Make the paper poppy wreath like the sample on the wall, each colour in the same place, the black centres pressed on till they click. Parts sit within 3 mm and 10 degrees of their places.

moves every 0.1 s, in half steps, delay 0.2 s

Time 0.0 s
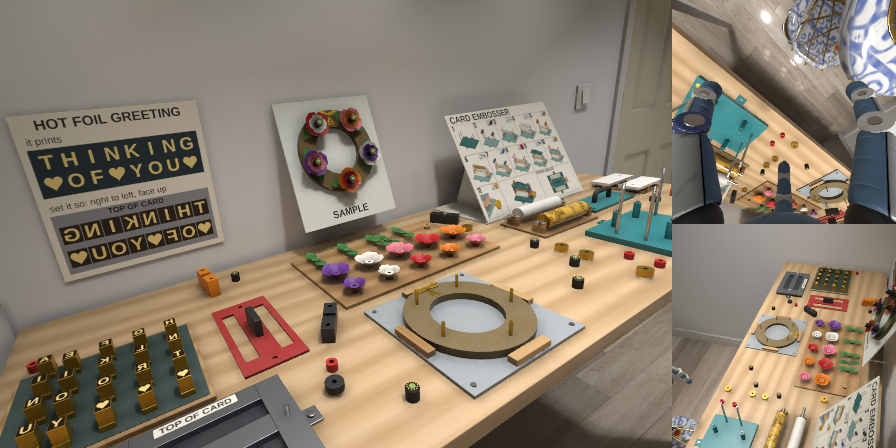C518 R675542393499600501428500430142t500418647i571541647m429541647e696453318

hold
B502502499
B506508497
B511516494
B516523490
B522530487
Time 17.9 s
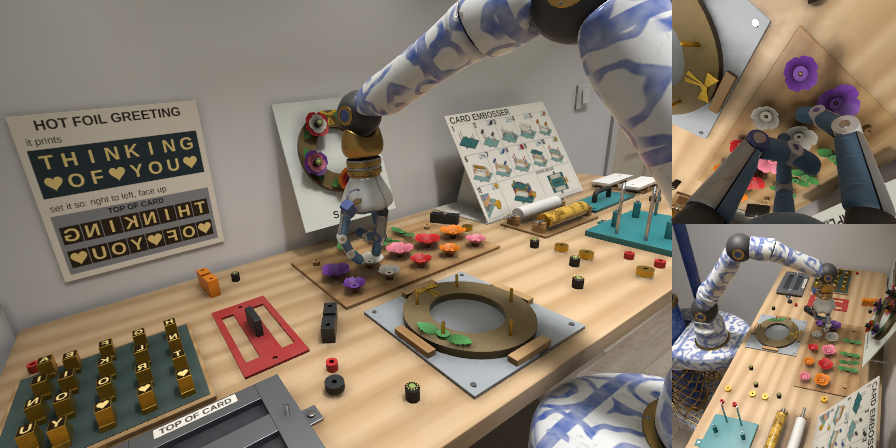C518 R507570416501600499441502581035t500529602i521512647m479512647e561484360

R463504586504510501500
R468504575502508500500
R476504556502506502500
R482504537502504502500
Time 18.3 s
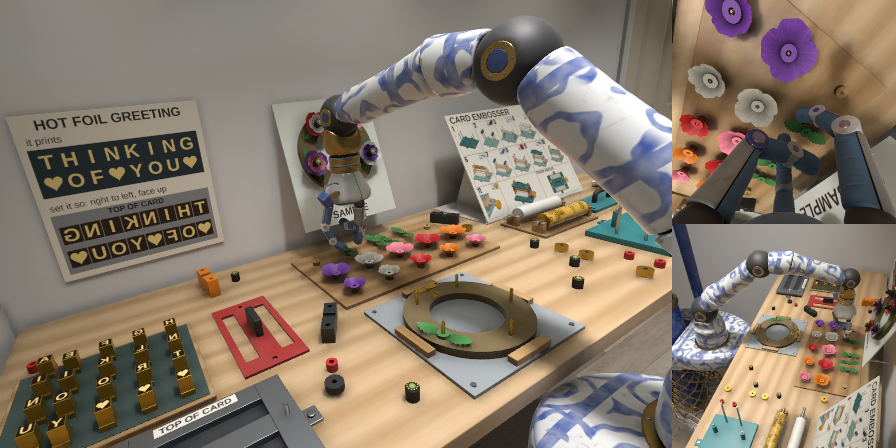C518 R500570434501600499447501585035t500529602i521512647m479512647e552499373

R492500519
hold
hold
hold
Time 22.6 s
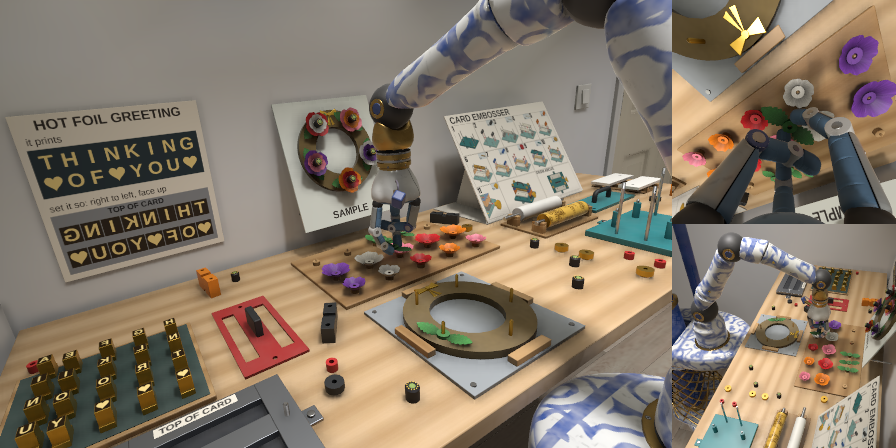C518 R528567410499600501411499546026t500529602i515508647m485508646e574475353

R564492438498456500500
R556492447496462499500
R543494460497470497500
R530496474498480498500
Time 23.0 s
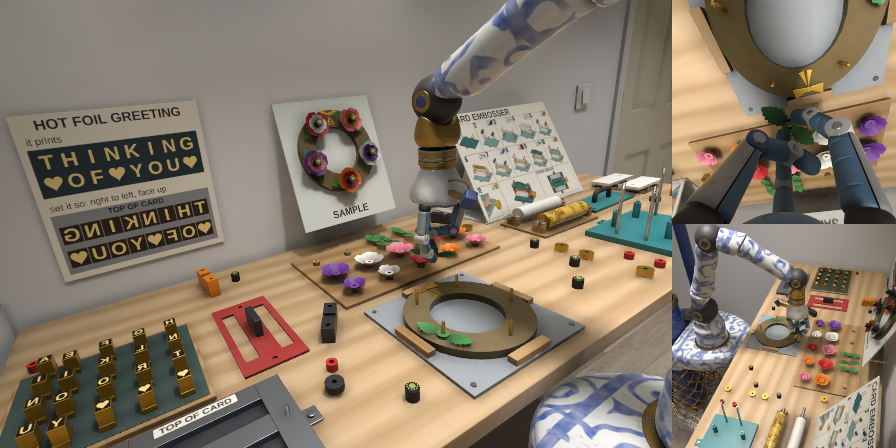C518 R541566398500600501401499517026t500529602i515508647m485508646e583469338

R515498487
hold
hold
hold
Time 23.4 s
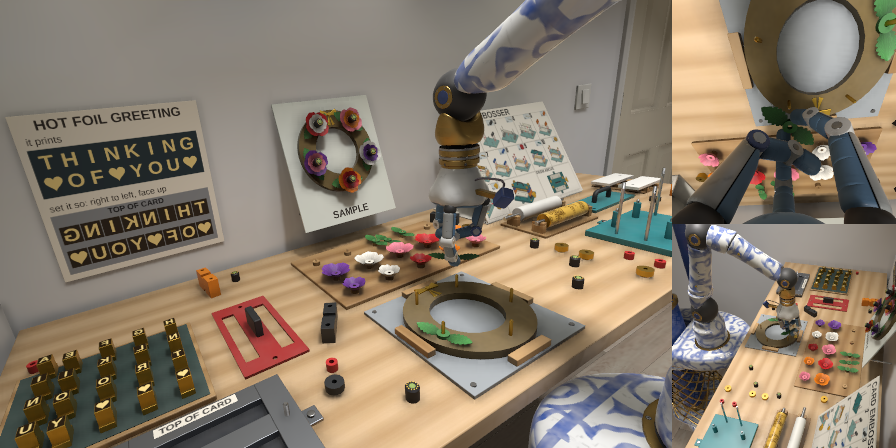C518 R544566395500600501401500511026t500529602i515508647m485508646e585468334

hold
hold
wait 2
R503510495500486500500
R506518489500474500500
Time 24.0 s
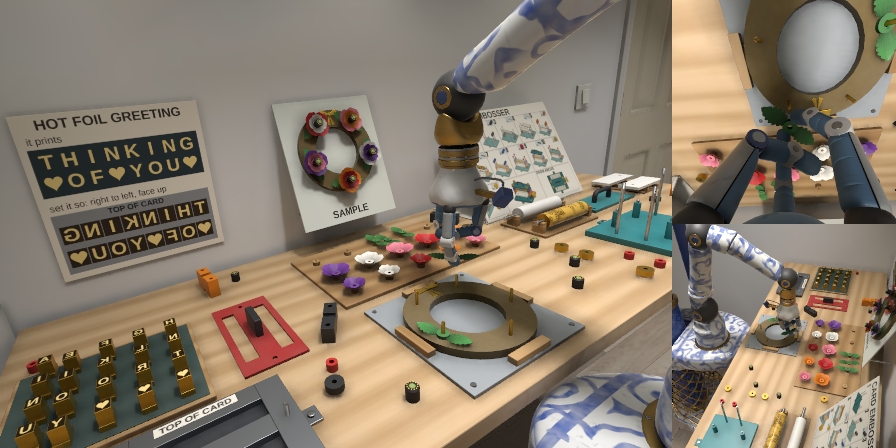C518 R544566395500600500401500511026t500529602i515508647m485508646e585468334

R507520487500472500500
R506518489500476500500
R503514495500486500500
R498512502
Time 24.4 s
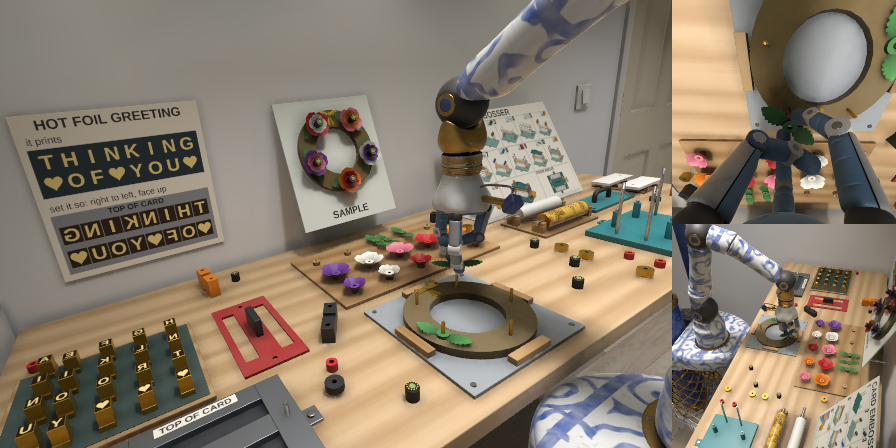C518 R546570393500600501400500492026t500529602i515508647m485508646e585468334

R495510505
R497510505
R500512502
R500516500
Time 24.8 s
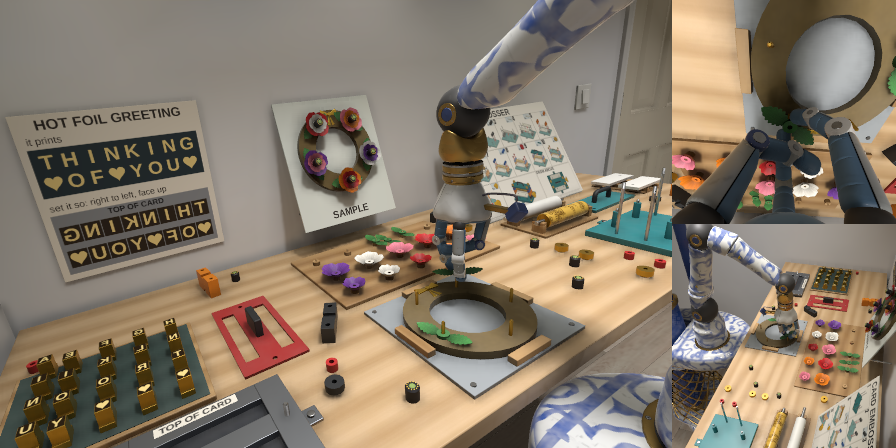C518 R545572394500600501400500490026t500529602i515508647m485508646e585468336

R500516498
R502516498
hold
hold
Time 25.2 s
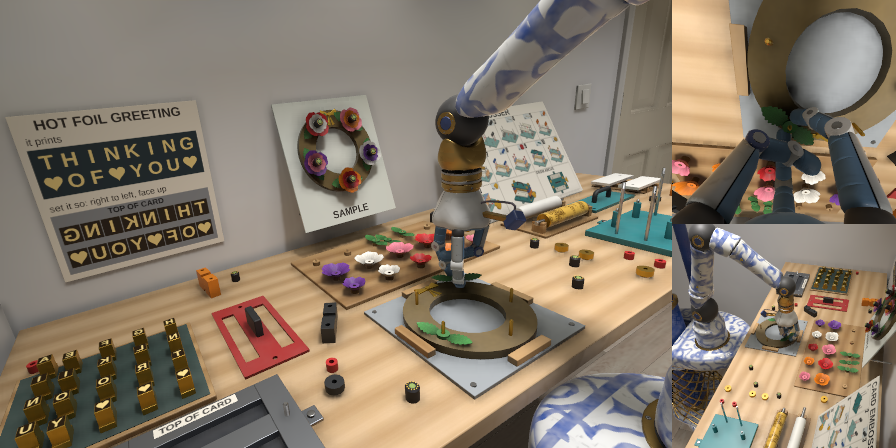C518 R545576394500600501400500490026t500529602i515508647m485508646e584468337

R500500500
hold
Ri503502499m497502499
hold
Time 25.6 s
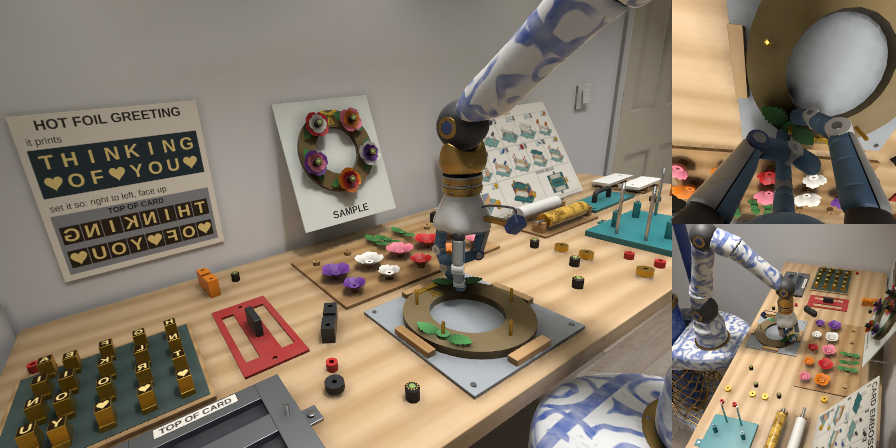C518 R545576394500600501400500490026t500529602i515508647m485508646e584469338

hold
Ri504502500m496502500
Ri504503501m495503501
Rm496503501
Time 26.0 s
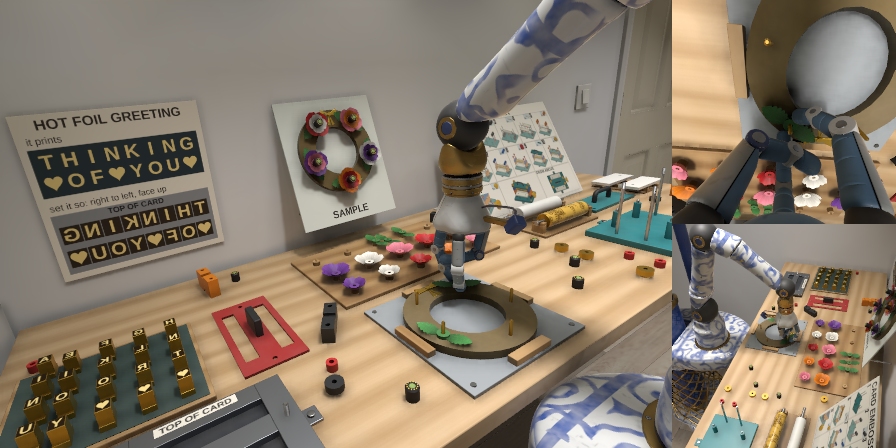C518 R545576394500600501400500490030t500529602i518510646m483509645e584469338

Rm498502501
hold
hold
hold
R500480500
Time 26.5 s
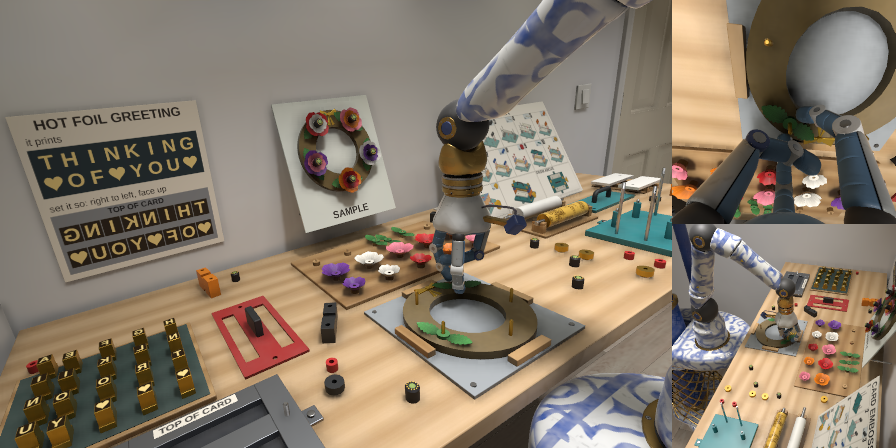C518 R545576394500600501400500490036t500529602i521512647m478512647e584469338

R499460506500502500500
R498446528500518500500
R496444558500536500500
R492462584500554500500
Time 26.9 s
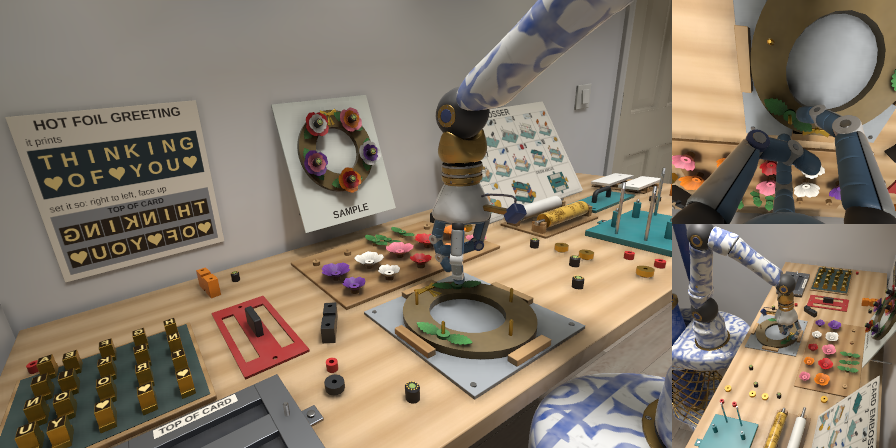C518 R545569396500600501400500496036t500529602i521512647m478512647e585468336

R491484600500564500500
R489498610500570500500
R489502610502570500500
R487504608502568500500
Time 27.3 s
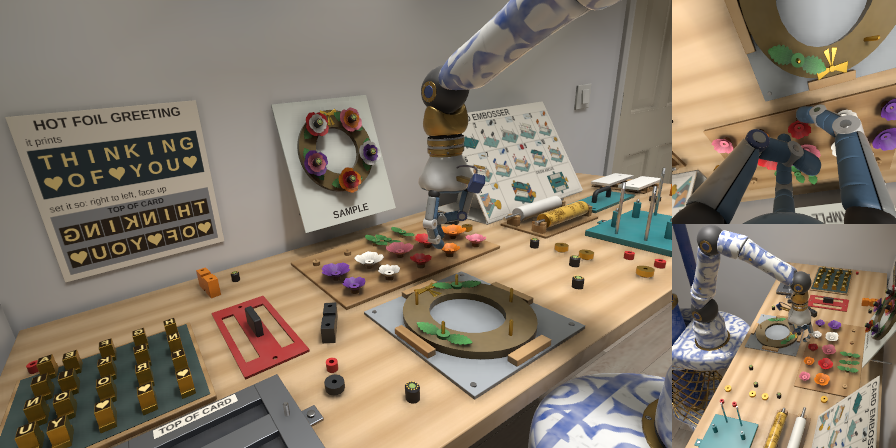C518 R543564419500600499411501545036t500529602i521512647m478512647e580473350

R485506609502564500500
R479514608502554500500
R472520604504544501500
R467526595504530501500
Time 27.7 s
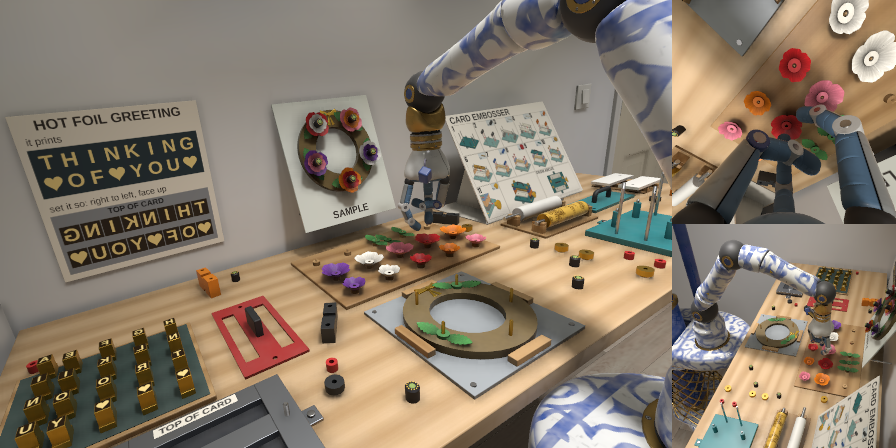C518 R539565439500600499435501576036t500529602i521512647m478512647e573484368

R466528583502518500500
R471524561502510500500
R479518539
R490508518
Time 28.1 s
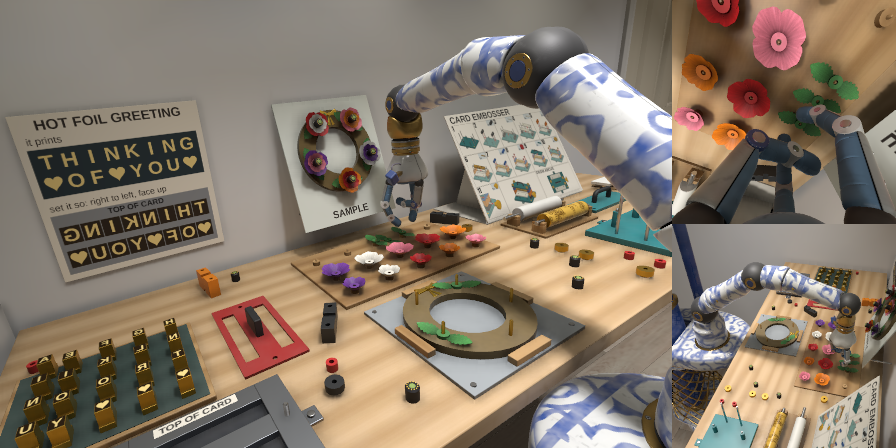C518 R532570457500600499449501586036t500529602i521512647m478512647e566501383

hold
R498500502
hold
R500500500
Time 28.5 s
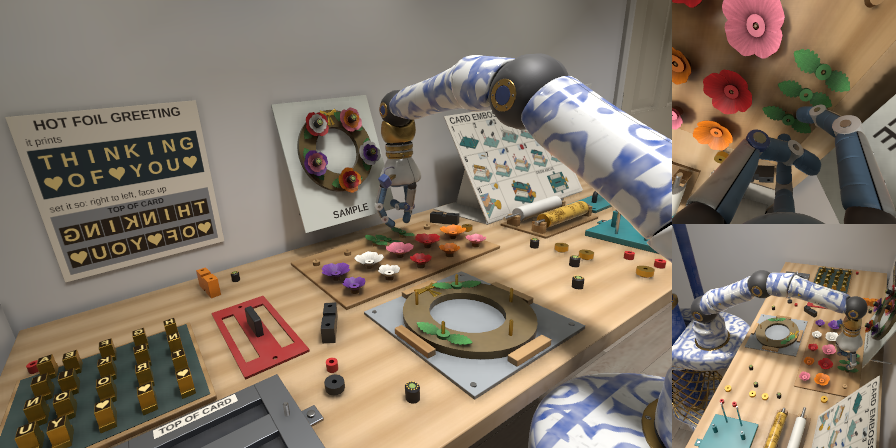C518 R531571459500600500449500586036t500529602i521512647m478512647e564504385

R502500500
R503510503
R507520506
R507522508
R507520508500502500500
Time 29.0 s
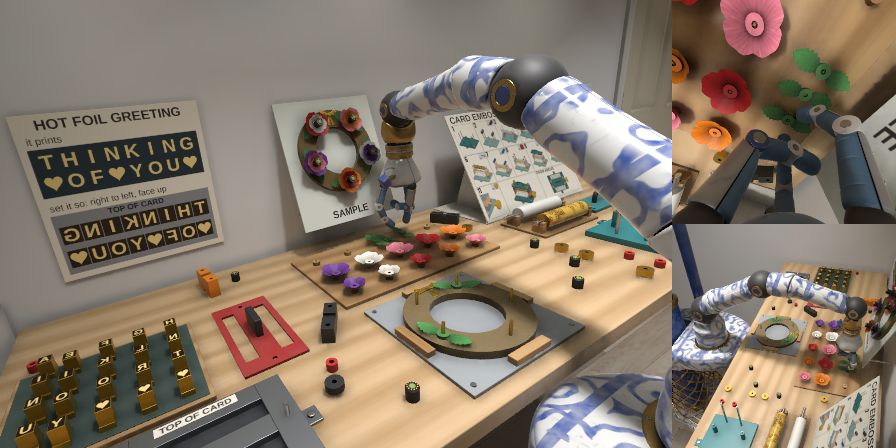C518 R532573459500600500449500586036t500529602i521512647m478512647e565505385

R503518503
R502516500
R500510500
R500508500
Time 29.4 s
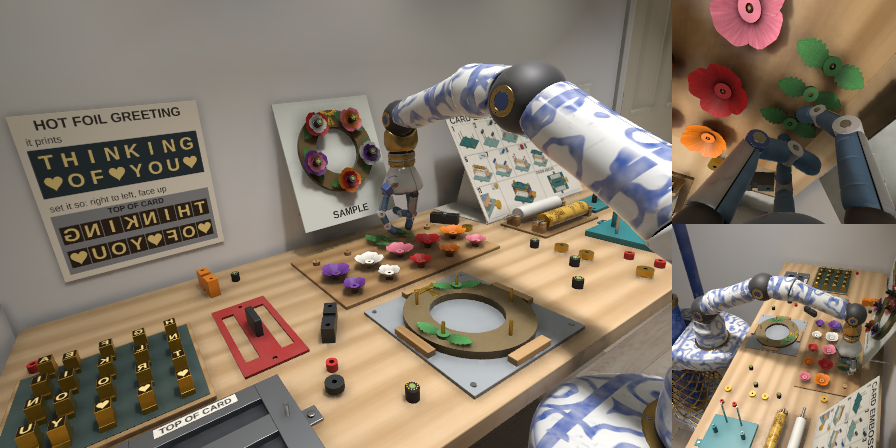C518 R533577460500600500450500586036t500529602i521512647m478512647e565506386

hold
hold
hold
Ri497498501m503498501
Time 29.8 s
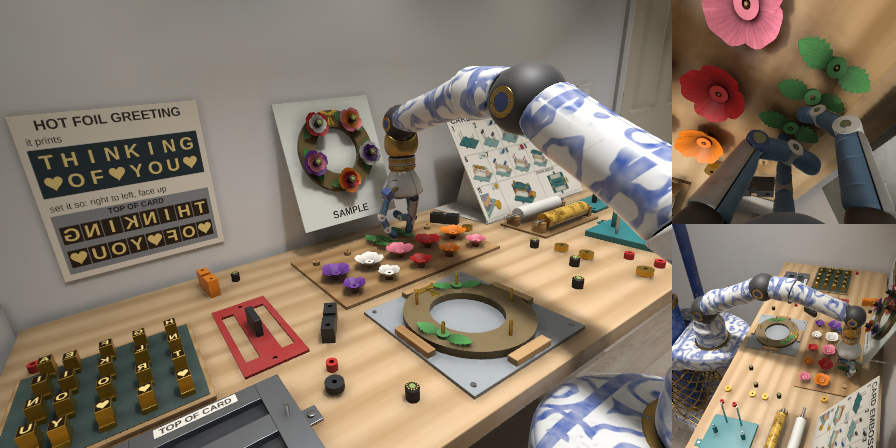C518 R533578460500600500450500586036t500529602i521512647m478512647e565506386

hold
Ri497498500m503498500
Ri495497499m505497499
hold
hold
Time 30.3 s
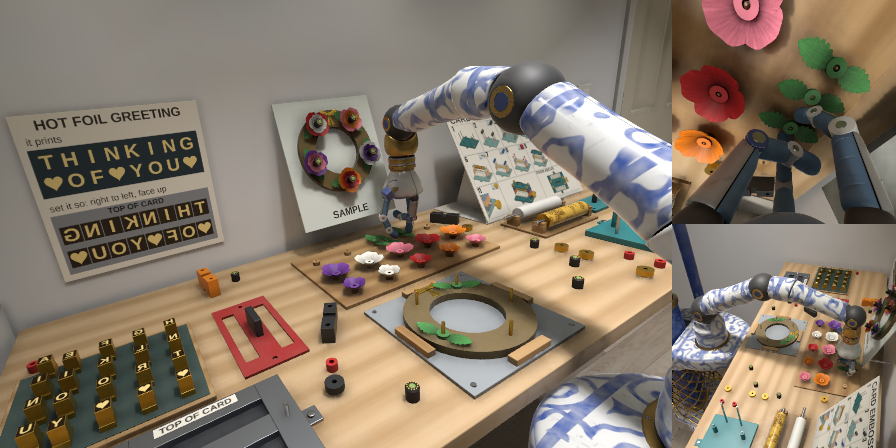C518 R533578460500600500450500586031t500529602i518510647m482510647e565506386

hold
Ri498499499m503499499
Ri497499499m504499499
Ri496499499m505499499
Ri495499499m505499499
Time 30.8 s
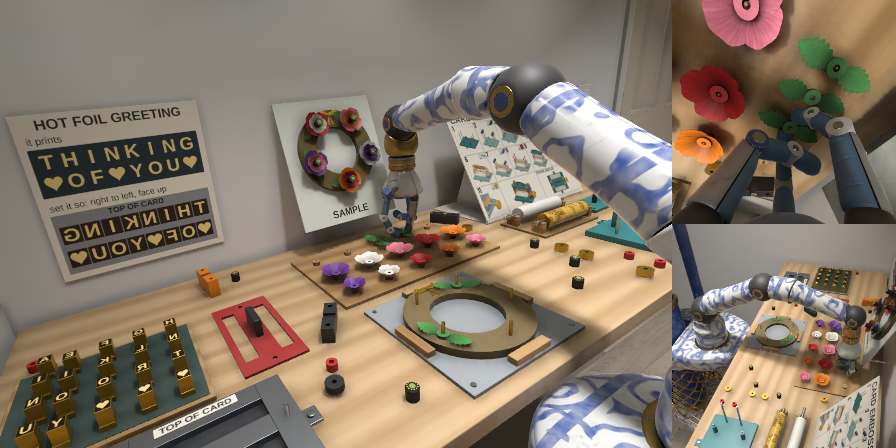C518 R533578460500600500450500586027t500529602i516509647m484509647e565506386

Rm505500499
R500496500i494499499
R500482500
R503468495
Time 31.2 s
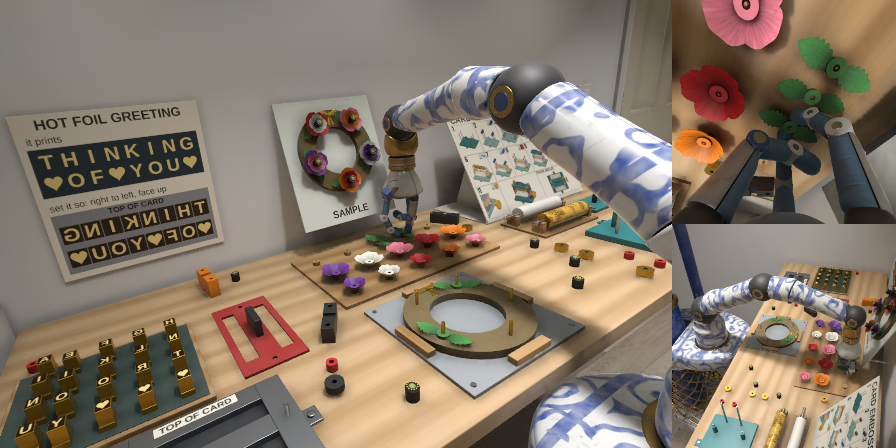C518 R533578460500600500450500586026t500529602i515509647m485509647e565506386

R515464470
R529468441500502500500
R536476418500506500500e537410432
R536484408500510500500
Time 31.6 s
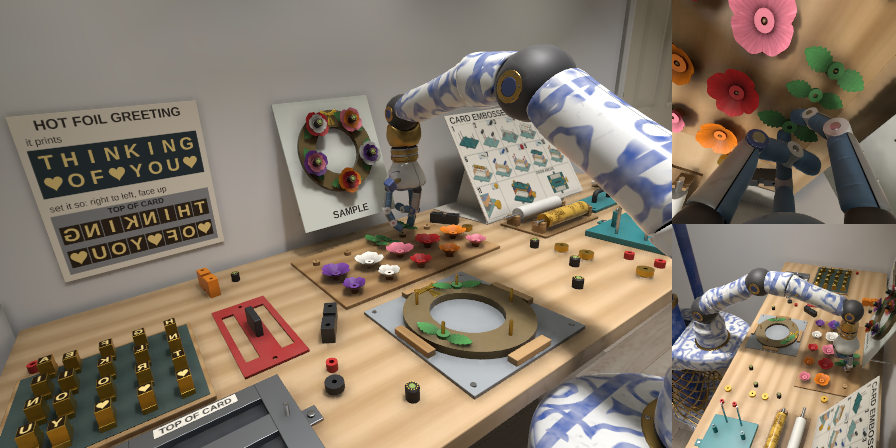C518 R536571454500600500450499587026t500529602i515508648m485509647e568497380

R535490403498510500500
R532492400498512500500
R531492402498512500500
R533492403498512500500
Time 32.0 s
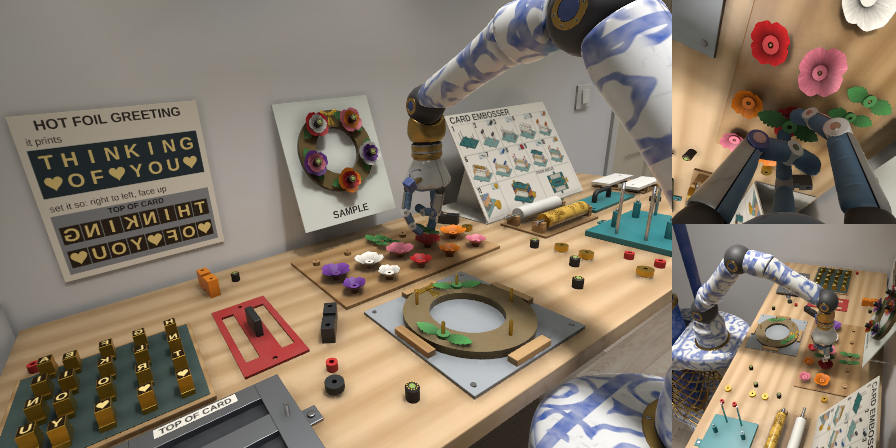C518 R543569434499600501457499590026t500529602i515508648m485509647e575480363

R533494403498512500500
R533494403498512498500
R533492403498512498500
R533492403498512500500
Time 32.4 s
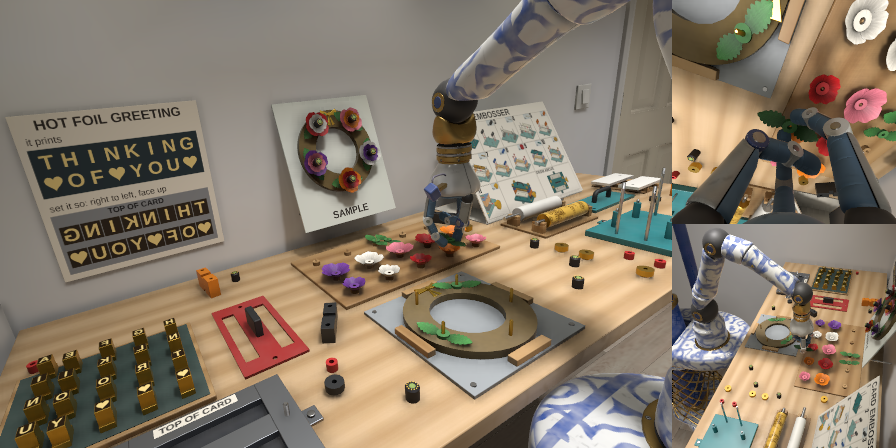C518 R550568413500600501465499594026t500529602i515508648m485509647e582471345

R533494403496512499500
R532494407496512499500
R529494414498512500500
R525494423498510500500
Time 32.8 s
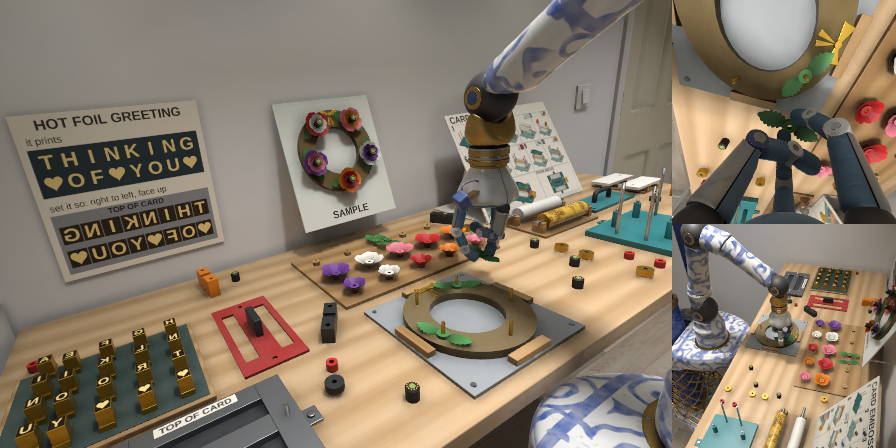C518 R558567392500600501473499596026t500529602i515508648m485509647e589467327

R518494443498506500500
R512496464498504500500
R506498483
hold
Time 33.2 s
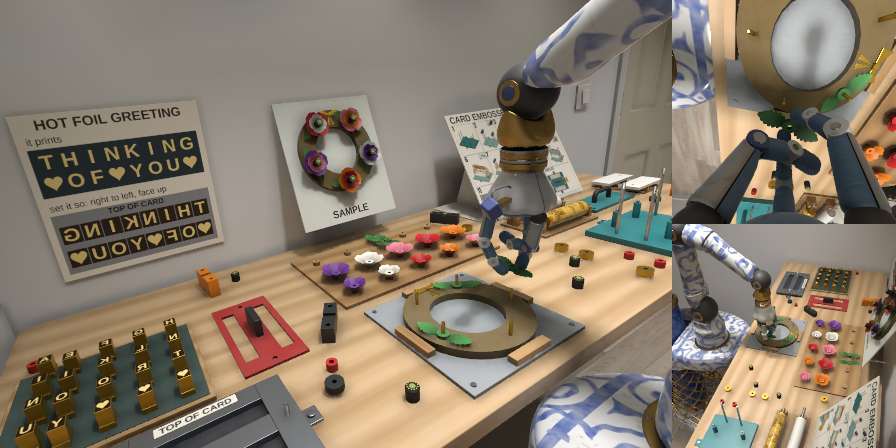C518 R562566379500600501478499598026t500529602i515508648m485509647e595466314

hold
hold
hold
hold
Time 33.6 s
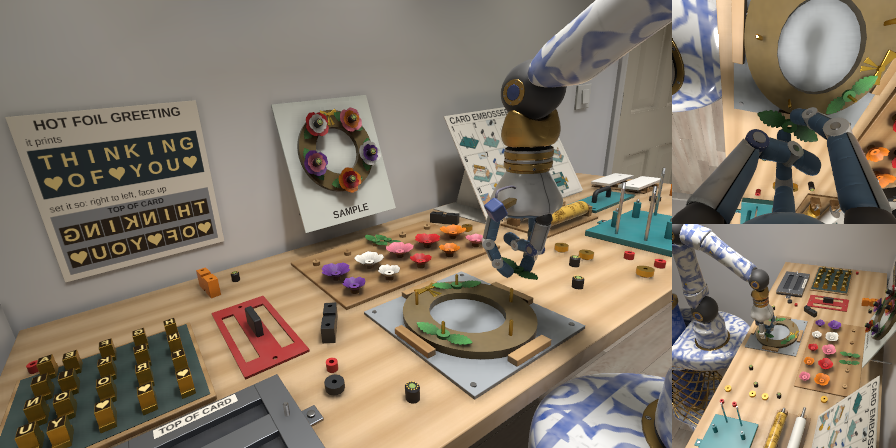C518 R562566379500600500478500598026t500529602i515508648m485509647e595466314

hold
hold
R493508494500502500500
R486516489500504500500
R484520488500504500500
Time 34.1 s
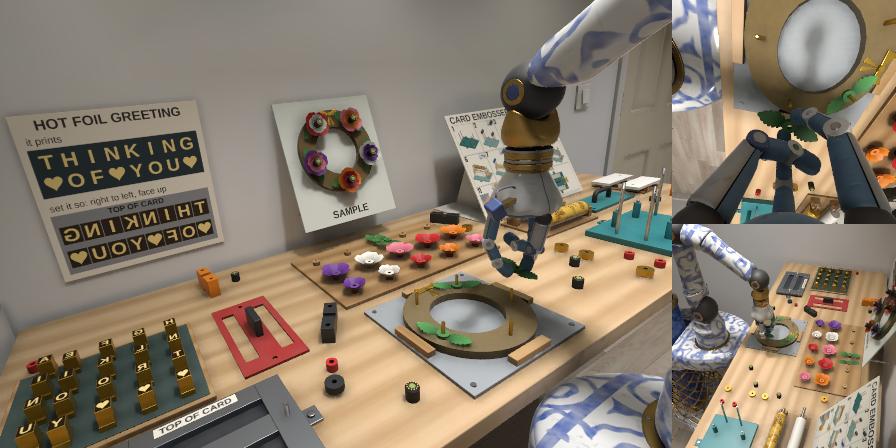C518 R562566378500600500479500598026t500529602i515508648m485509647e595466314

R488518489500504500500
R495514495
R500510502
R503510505
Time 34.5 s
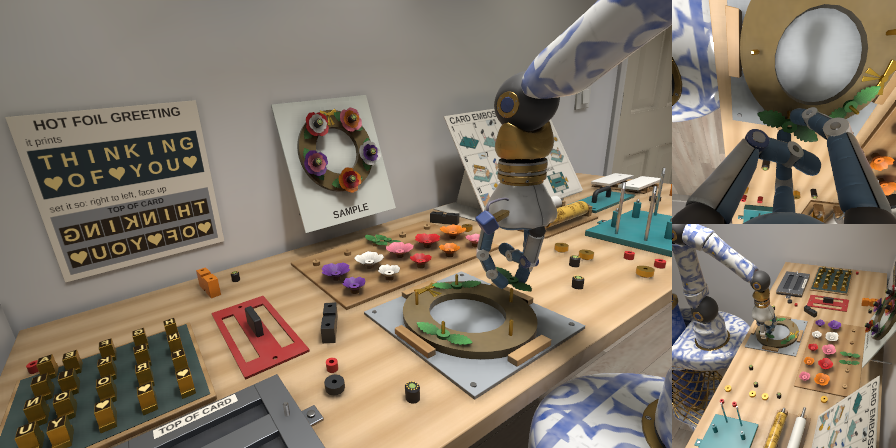C518 R559570376500600500482500598026t500529602i515508648m485509647e594466315

R505510505
R504512501
R500516498
R498518498
